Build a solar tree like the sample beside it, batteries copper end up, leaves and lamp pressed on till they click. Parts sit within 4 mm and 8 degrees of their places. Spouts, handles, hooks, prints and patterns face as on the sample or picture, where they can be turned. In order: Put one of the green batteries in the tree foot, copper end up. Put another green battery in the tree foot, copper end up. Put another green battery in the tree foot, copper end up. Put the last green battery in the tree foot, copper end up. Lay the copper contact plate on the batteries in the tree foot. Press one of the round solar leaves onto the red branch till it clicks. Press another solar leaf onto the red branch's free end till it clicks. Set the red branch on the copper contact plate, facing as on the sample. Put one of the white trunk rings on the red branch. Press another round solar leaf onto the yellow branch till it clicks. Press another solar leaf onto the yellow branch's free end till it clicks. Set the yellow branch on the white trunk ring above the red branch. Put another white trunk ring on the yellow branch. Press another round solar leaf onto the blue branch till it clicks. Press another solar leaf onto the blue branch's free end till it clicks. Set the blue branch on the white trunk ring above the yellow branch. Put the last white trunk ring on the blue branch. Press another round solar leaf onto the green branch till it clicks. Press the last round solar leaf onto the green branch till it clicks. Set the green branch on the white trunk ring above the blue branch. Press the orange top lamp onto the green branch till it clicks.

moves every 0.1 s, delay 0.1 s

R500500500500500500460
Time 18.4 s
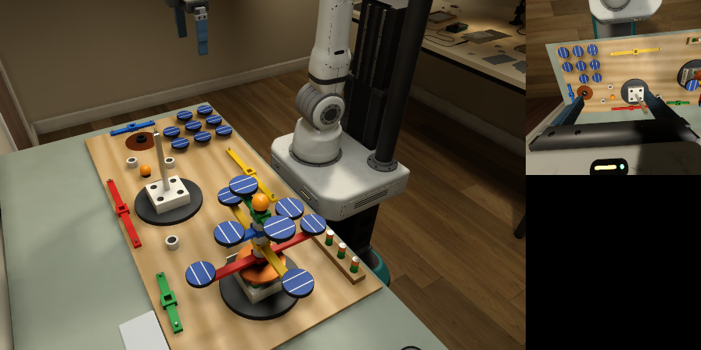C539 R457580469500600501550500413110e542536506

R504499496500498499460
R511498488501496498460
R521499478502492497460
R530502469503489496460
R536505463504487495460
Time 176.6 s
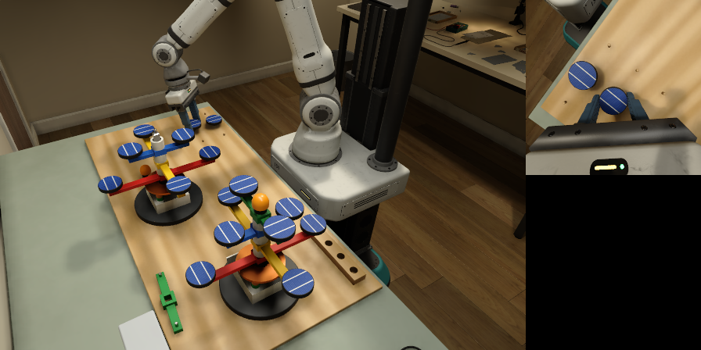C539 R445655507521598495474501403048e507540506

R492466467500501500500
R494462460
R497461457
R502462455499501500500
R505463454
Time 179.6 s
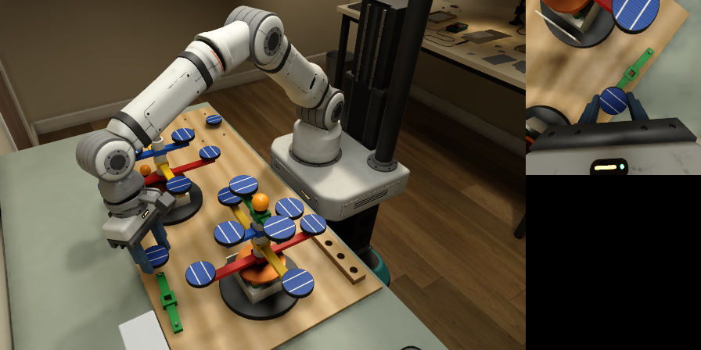C539 R447650372519598494465501406048e492567447

hold
hold
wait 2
R500506501
R501512501
R501513501
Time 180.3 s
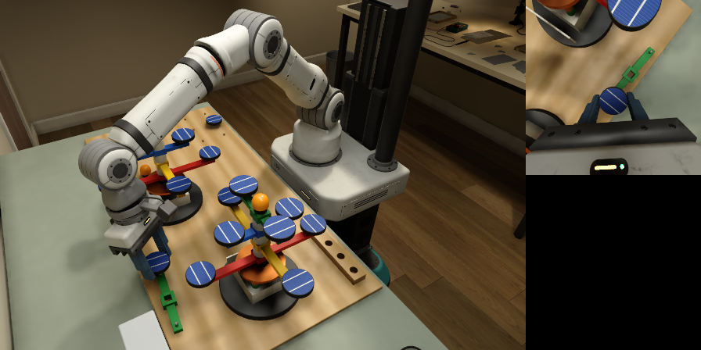C539 R447652372519598494465501406048e492568446

R501509500
R500508500
R500508500
R500509500
R500509501
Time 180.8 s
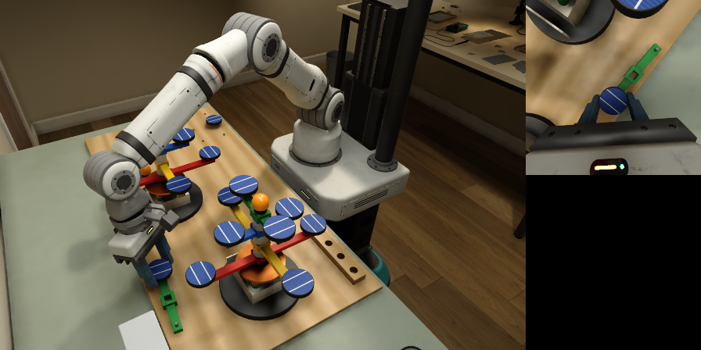C539 R448657372519598493465500406048e491569446

R500505501
R500501501
R500500501
hold
hold
R500500500500500500514
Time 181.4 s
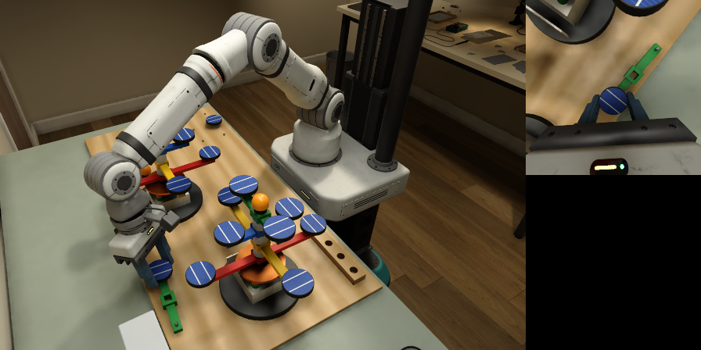C539 R448657372519598493465500406048e491569446

hold
hold
hold
R500494500
R499484500
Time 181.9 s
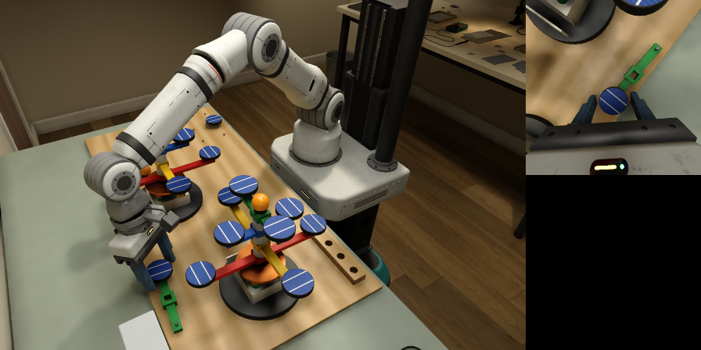C539 R448657372519598493465500406062e491569446

R494471502500500499500
R487461505500500498500
R485454512499501497500
R488451521498502497500
R495452530498502496500
